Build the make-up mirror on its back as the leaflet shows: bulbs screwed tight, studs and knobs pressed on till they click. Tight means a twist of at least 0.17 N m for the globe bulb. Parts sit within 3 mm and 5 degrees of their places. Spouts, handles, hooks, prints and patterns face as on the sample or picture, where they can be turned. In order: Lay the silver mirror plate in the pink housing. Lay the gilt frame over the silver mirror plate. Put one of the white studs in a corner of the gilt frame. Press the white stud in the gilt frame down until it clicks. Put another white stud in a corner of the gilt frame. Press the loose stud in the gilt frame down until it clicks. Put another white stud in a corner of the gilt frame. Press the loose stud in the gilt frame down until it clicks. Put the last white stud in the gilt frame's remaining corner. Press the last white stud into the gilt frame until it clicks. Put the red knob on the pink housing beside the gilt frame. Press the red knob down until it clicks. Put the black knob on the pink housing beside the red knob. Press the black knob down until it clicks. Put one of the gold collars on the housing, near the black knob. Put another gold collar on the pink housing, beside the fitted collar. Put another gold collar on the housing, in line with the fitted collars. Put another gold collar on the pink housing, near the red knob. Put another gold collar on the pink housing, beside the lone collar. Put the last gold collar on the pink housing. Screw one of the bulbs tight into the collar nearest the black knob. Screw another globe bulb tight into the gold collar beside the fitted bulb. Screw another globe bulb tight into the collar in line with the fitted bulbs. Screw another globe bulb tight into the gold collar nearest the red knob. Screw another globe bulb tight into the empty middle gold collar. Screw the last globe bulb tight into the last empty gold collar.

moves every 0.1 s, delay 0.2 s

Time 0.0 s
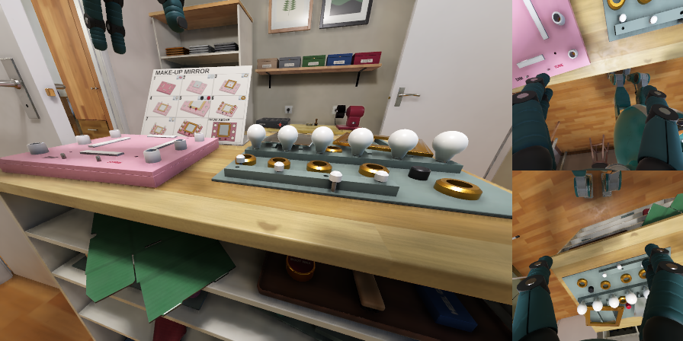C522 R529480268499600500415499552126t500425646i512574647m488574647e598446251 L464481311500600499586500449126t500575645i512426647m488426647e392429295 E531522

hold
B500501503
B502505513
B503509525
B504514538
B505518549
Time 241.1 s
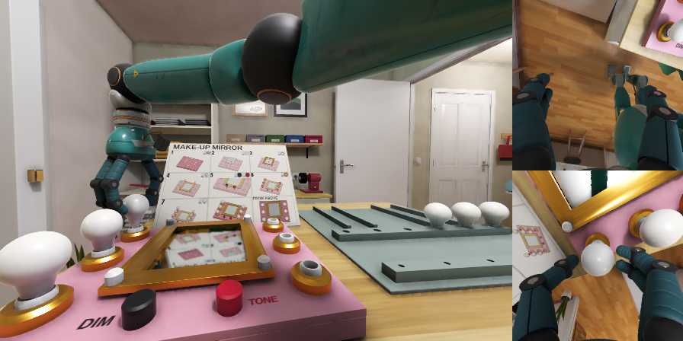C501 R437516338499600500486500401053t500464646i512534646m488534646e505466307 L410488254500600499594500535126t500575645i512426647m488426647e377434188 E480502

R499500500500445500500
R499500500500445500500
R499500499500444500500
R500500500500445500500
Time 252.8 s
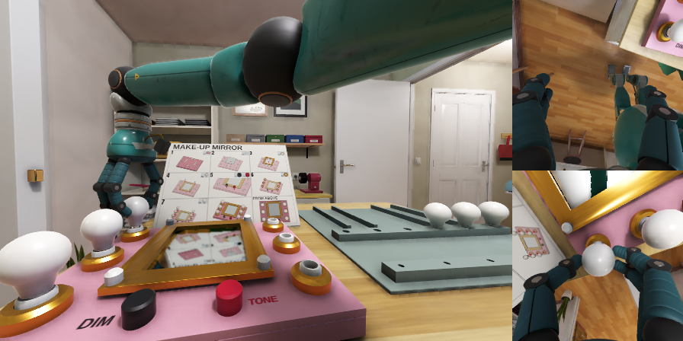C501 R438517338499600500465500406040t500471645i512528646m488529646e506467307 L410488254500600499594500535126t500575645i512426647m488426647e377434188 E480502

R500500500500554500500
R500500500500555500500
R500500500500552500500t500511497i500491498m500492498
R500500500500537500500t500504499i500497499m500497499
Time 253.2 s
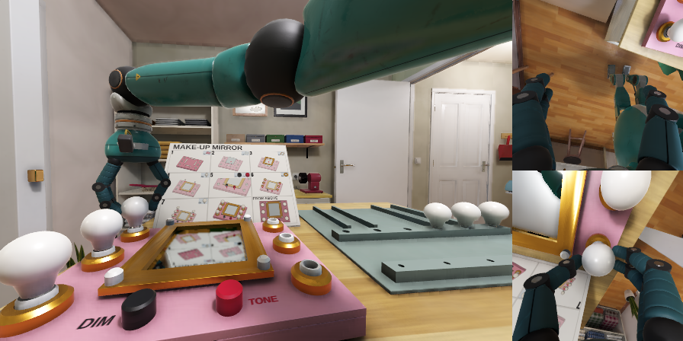C501 R438517338499600500408499461040t500471645i512528647m488528646e506467308 L410488254500600499594500535126t500575645i512426647m488426647e377434188 E480502

R500500500500520500500t500499500i500501500m500501500
R500500500500501500500t500498500i500502500m500502500
R500500500500485500500t500497500i500503500m500503500
R500500500500466500500t500496500i500504500m500504500
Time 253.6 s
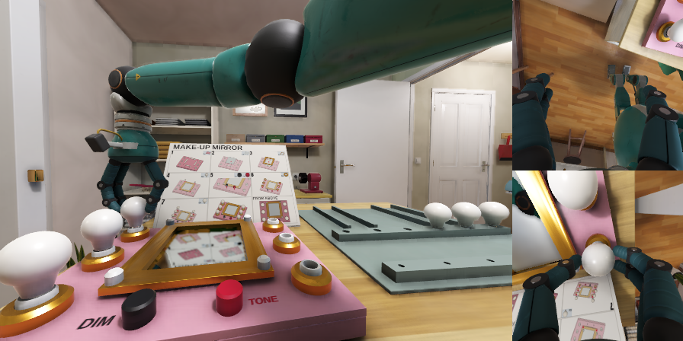C501 R438517338499600500400499506043t500469645i512529647m488530646e506467308 L410488254500600499594500535126t500575645i512426647m488426647e377434188 E480502

R500500500500452500500
R500500501500446500500i500503500
R500500501500445500500
R499500500501445500500t500499500m500501500
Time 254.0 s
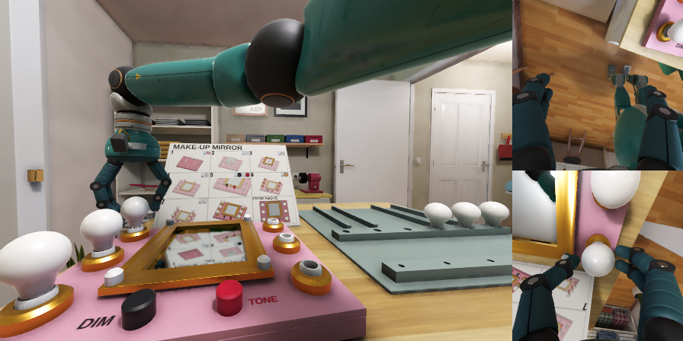C501 R438517338499600500412499453050t500466645i512533647m488533646e506467308 L410488254500600499594500535126t500575645i512426647m488426647e377434188 E480502

R499500500501445500500
R500500500500445499500
R500500500500445499500
R499500500500445500500
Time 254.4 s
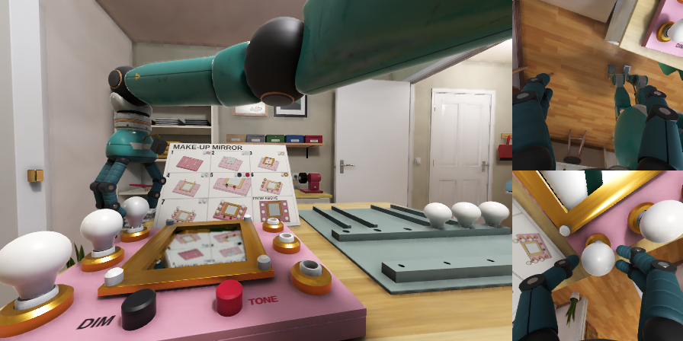C501 R437517338499600500475500403052t500465645i512534646m488534646e506466308 L410488254500600499594500535126t500575645i512426647m488426647e377434188 E480502

R499500500500445500500
R500500500500445500500
R500500500500445500500
R500500500500445500500
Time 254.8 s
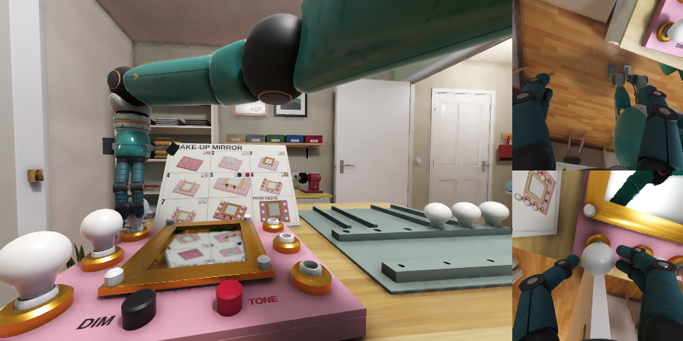C501 R437518338500600500555500416052t500465645i512534646m488534646e505466307 L410488254500600499594500535126t500575645i512426647m488426647e377434188 E480502

R500500499500444500500
R500500499500445500500
R500500500500445500500
R500500500500445500500
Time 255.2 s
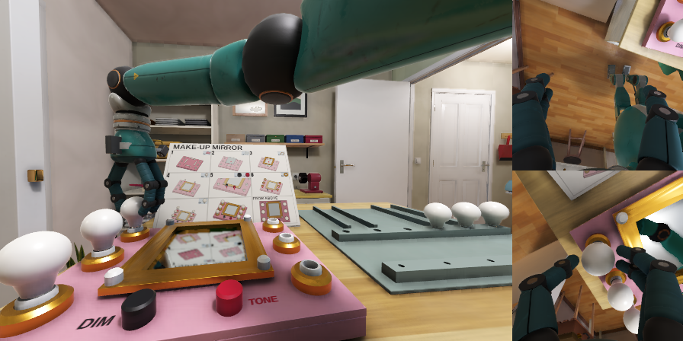C501 R437518337499600500599501484052t500465645i512534646m488534646e506466307 L410488254500600499594500535126t500575645i512426647m488426647e377434188 E480502

R500500500500445500500
R500500500500445500500
R500500500500445500500
R500500499500445500500
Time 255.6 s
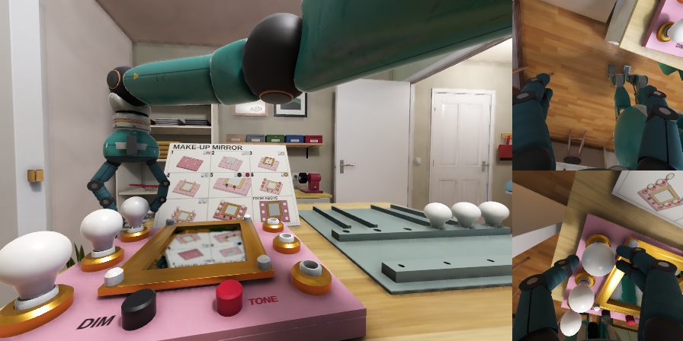C501 R437518337499600500578500562052t500465645i512534646m488534646e506466307 L410488254500600499594500535126t500575645i512426647m488426647e377434188 E480502

R501500500500445500500
R501500500500445500500
R500500500500445500500
R500500500500445500500
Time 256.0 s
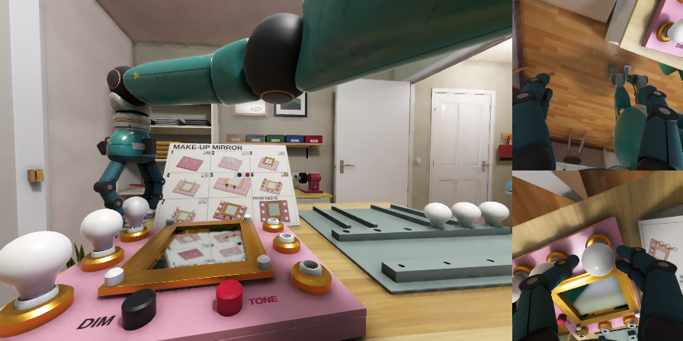C501 R438518337499600500507500600052t500465645i512534646m488534646e506466307 L410488254500600499594500535126t500575645i512426647m488426647e377434188 E480502

R500500500500446500500
R500500500500451500500
R500500500500460500500t500504500i500496500m500496500
R500500500500478500500t500511500i500489500m500489500
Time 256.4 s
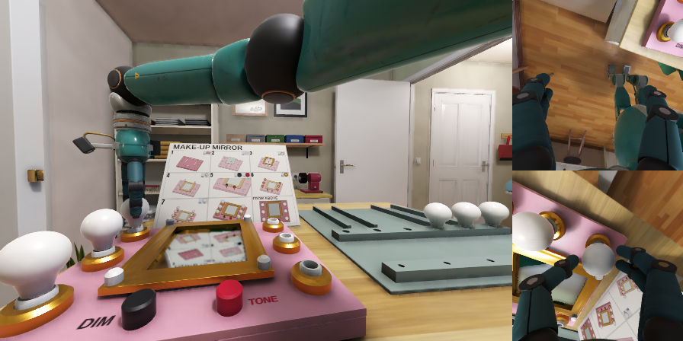C501 R438518337499600500433499574052t500465645i512534646m488534646e506466308 L410488254500600499594500535126t500575645i512426647m488426647e377434188 E480502

R500500500500495500500t500504500i500497500m500497500
R500500500500502500500t500500501i500498500m500498500
Rt500504499i500497499m500497499
Rt500511497i500492498m500492498
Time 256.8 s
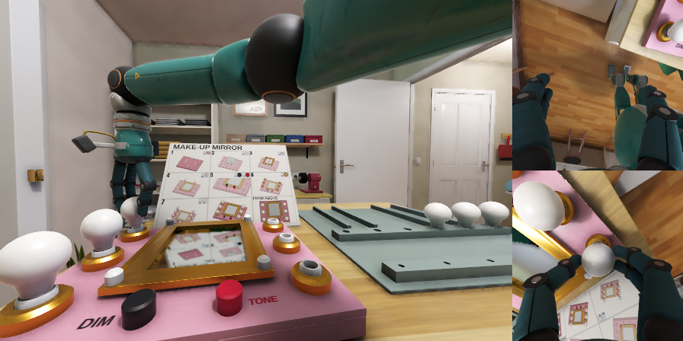C501 R438518337499600500416499554044t500469646i512529647m488530647e506466308 L410488254500600499594500535126t500575645i512426647m488426647e377434188 E480502

Rt500516495i500488497m500488497
R500500500500503500500
R500500500500517500500
R500500500500533500500
R500500500500544500500
